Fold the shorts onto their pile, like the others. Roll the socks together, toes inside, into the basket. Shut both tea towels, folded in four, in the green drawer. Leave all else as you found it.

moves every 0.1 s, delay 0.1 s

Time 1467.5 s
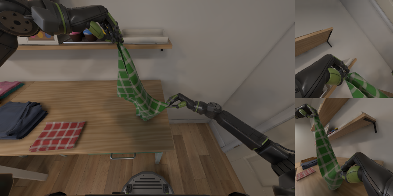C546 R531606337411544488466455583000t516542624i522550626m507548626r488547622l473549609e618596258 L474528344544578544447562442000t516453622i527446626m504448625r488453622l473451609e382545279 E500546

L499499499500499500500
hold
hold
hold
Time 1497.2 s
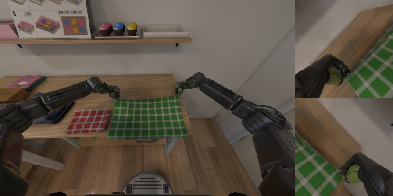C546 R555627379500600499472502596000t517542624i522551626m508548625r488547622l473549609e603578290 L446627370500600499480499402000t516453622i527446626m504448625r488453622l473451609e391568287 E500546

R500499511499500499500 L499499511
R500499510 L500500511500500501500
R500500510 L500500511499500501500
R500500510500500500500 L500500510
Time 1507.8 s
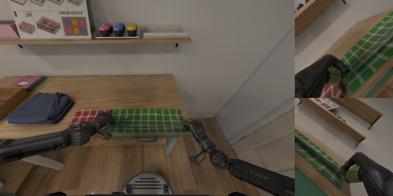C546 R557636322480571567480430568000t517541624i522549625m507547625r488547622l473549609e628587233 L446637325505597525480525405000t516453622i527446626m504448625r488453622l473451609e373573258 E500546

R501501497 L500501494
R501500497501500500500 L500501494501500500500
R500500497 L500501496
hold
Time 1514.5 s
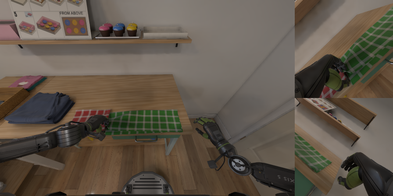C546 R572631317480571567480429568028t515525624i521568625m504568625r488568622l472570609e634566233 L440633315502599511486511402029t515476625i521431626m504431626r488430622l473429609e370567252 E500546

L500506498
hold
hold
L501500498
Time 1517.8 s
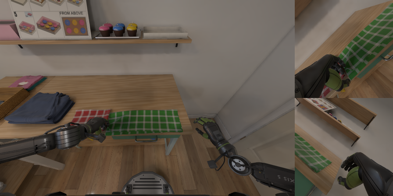C546 R572631317480571567480429568028t515525624i521568625m504568625r488568622l472570609e634566233 L440632311501600505486505401031t515476625i521418626m504440626r488430622l473429609e369566251 E500546

L498491501498500500500
L498491501498500500500
L498491501498500500500
L498492501
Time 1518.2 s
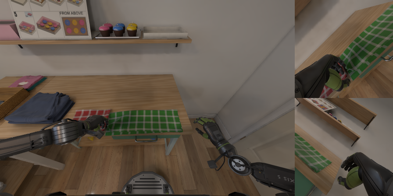C546 R572631317480571568480429568028t515525624i521568625m504568625r488568622l472570609e634566233 L440629312500600502486502401031t515476625i521418626m504440626r488430622l473429609e369565251 E500546

L498492501499500500500
L498494500
L499498499499500500500
hold
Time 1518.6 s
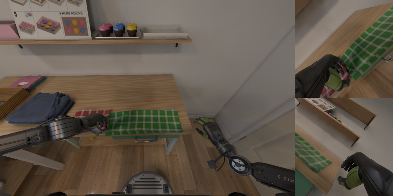C546 R572631317480571567480429568028t515525624i521568625m504568625r488568622l472570609e634566233 L439626312501600501487501401031t515476625i521418626m504440626r488430622l473429609e369563250 E500546

hold
L500499500
hold
Li500510500m500493499r499507501l499509500
Lr499513496l500512498
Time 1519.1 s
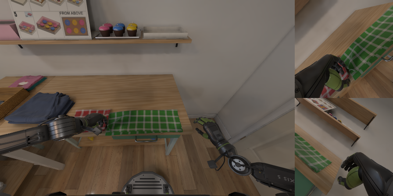C546 R572631317480571567480429568028t515525624i521568625m504568625r488568622l472570609e634566233 L439626312501600500487500401031t515476625i521419626m504440626r488430622l472429609e369563251 E500546

Lm500492500r500513496l501512498
Lm500494501r501513495l503511497
Lr502512494l504510496
Lm500498500r502512493l504510496
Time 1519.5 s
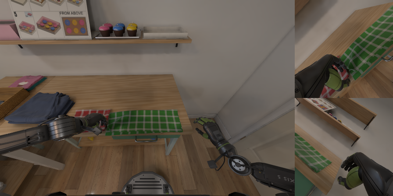C546 R572631317480571567480429568028t515525624i521568625m504568625r488568622l472570609e634566233 L439626312501600500487500401031t515476625i521428626m504430626r488448617l474446607e369563251 E500546

Lr502511493l504509495
Lr501510492l504509494
Lr502510492l504509494
Lr501509491l504508493
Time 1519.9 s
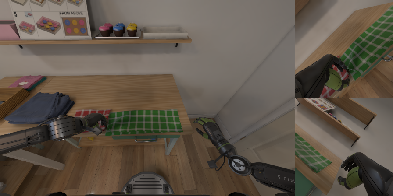C546 R572631317480571567480429568028t515525624i521568625m504568625r488568622l472570609e634566233 L439626312501600500487500401032t515475625i521428626m504429625r490463607l479458600e369563251 E500546

Lr501508491l504508493
Lr501507491l504507493
Lr501505492l503505494
L501501503498500501500r500503494l503503495
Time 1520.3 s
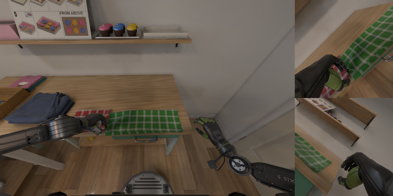C546 R572631317480571567480429568028t515525624i521568625m504568625r488568622l472570609e634566233 L439626312501600500487500401032t515475625i521428626m504429625r492473596l481468591e369563251 E500546

L503504509495501501500r500501495l503501496e505502517
L505506513494501501500r500500496l503500496
L505507514493501502500r500500496l503500496
L505508513492501502500r500500496l503500496
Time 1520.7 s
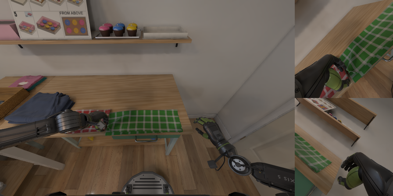C546 R572630317480571567480429568028t515525624i521568625m504568625r488568622l472570609e634566233 L440628316499600493486493401032t515476625i521428626m504429625r492475589l481470586e371564256 E500546

L505507514493502501500r500499496l503501496
R500499499 L503507510494502501500r499499497l503501496
L501509504r499499497l502500496
L500510500r499499496l502500496
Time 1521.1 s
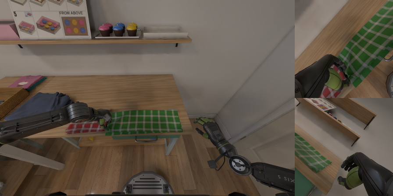C546 R572630317480571567480430568028t515525624i521568625m504568625r488568622l472570609e634566233 L442631321496598483483482403032t515476625i521428626m504429625r492475584l481471582e374567265 E500546

L499511499l503500496
L499508499r500499497l503500496
L500504499r500498497l503500496
Lr499498497l502500496
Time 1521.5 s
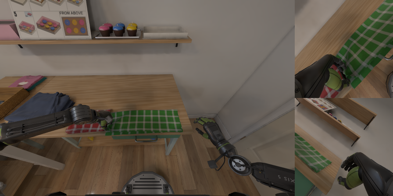C546 R572630317480571567480430568028t515525624i521568625m504568625r488568622l472570609e634566233 L442636321496598483484482403032t515476625i521428626m504429625r492474579l481471578e375569265 E500546

L500499499r499498497l502499496
Lr499498497l502499496
Lr500498497l502499496
L500501500r500498497l502499496
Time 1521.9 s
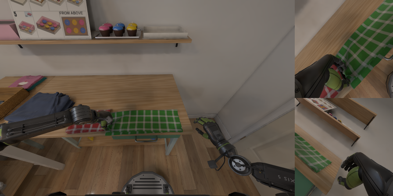C546 R572630317480571567480430568028t515525624i521568625m504568625r488568622l472570609e634566233 L442636321496598483484482403032t515476625i521428626m504429625r492471573l481470573e375569265 E500546

L500502500r499498497l502499496
L500503499r499498497l501499496
L500503499r499498497l501499496
L500503499r499498497l501499496
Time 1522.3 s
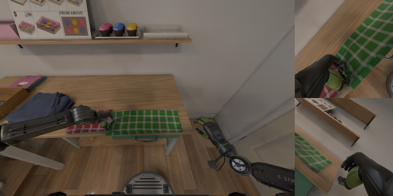C546 R572630317480571567480430568028t515525624i521568625m504568625r488568622l472570609e634566233 L442637321496598483484482403032t515476625i521428626m504429625r491468569l481469568e375570265 E500546

L499503499l501499496
L499503499l501498497
L499502499l501498497
L500502499
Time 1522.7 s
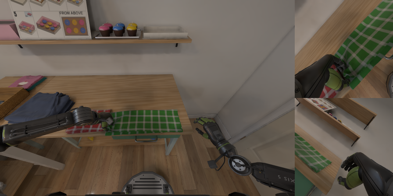C546 R572630317480571567480430568028t515525624i521568625m504568625r488568622l472570609e634566233 L442639321496598483483483403032t515476625i521428626m504429625r491467567l480467563e375570265 E500546

L500502500
L500499499
hold
L499499499
